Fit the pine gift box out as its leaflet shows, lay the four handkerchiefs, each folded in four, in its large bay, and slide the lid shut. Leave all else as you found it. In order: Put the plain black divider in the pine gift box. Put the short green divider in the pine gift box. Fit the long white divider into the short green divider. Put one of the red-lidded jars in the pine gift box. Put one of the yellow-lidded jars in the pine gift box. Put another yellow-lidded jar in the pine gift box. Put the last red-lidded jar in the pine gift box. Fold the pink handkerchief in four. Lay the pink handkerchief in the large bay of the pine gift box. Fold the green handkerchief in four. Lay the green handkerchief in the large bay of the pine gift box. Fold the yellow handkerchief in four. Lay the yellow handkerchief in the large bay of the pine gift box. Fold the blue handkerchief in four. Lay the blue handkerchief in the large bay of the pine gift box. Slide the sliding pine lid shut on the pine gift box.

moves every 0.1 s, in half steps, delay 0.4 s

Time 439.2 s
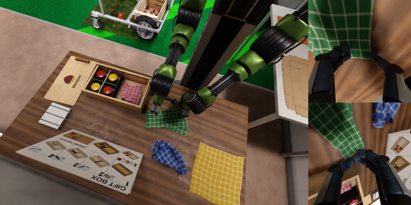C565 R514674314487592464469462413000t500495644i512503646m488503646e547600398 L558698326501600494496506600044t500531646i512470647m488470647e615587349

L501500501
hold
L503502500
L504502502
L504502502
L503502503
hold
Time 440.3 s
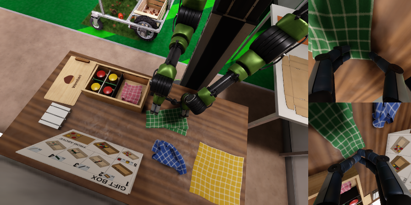C565 R514674314487592464469462413000t500495644i512503646m488503646e547600398 L558699326500600494496506600043t500531646i512470647m488470647e614586348

L508502528t500502500
L508502534
L509502538
L509502538t500503501
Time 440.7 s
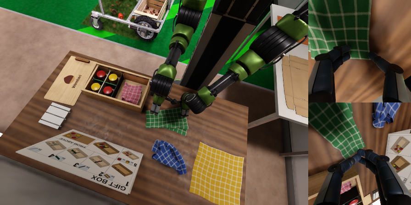C565 R514674314487592464469462413000t500495644i512503646m488503646e547600398 L558699328500600494496506600043t500530645i512470647m488470647e615587349

L509502538
L509502538t500504501
L508504540
L509504541
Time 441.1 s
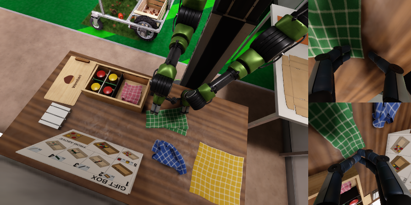C565 R514674314487592464469462413000t500495644i512503646m488503646e547600398 L559699333500600494496506600042t500530645i512470647m488470647e618590353

L508504537
L509504533t500505501
L508502526
L508502520
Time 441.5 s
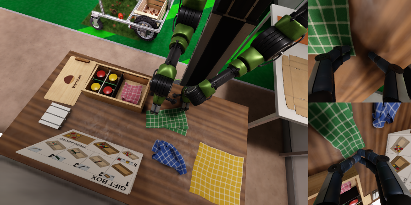C565 R514674314487592464469462413000t500495644i512503646m488503646e547600398 L560699338500600494496506600043t500530645i512470647m488470647e622593357

Lt500505501
hold
L504504504
hold
